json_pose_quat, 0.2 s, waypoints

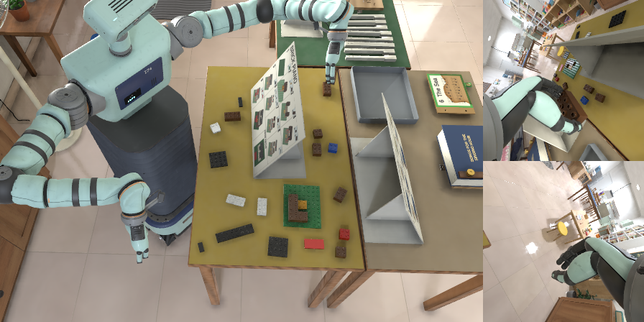R 515 -350 961, -11 -17 -98, 84 -54 0, 13, tips 13 27 105, 17 52 105, 3 52 105. L 531 497 1027, 18 10 -98, -48 88 0, 59, tips 13 -5 104, 18 -76 106, 3 -76 105. Base. Camera 950 -408 2014, -35 38 -86, 73 68 0
{"right": {"position": [0.515, -0.350, 0.961], "rotation": [0.051, 0.873, 0.476, -0.091], "gripper": 0.013, "thumb": [0.013, 0.027, 0.105], "index": [0.017, 0.052, 0.105], "middle": [0.003, 0.052, 0.105]}, "left": {"position": [0.531, 0.497, 1.027], "rotation": [0.102, -0.244, 0.964, 0.026], "gripper": 0.059, "thumb": [0.013, -0.005, 0.104], "index": [0.018, -0.076, 0.106], "middle": [0.003, -0.076, 0.105]}, "base": [0.000, 0.000, 0.000]}

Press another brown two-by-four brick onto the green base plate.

{"right": {"position": [0.515, -0.348, 0.962], "rotation": [0.048, 0.874, 0.476, -0.086], "gripper": 0.012}, "left": {"position": [0.531, 0.499, 1.027], "rotation": [0.101, -0.241, 0.965, 0.026], "gripper": 0.045, "thumb": [0.013, -0.017, 0.104], "index": [0.018, -0.070, 0.105], "middle": [0.003, -0.071, 0.104]}, "base": [0.036, -0.051, 0.054]}
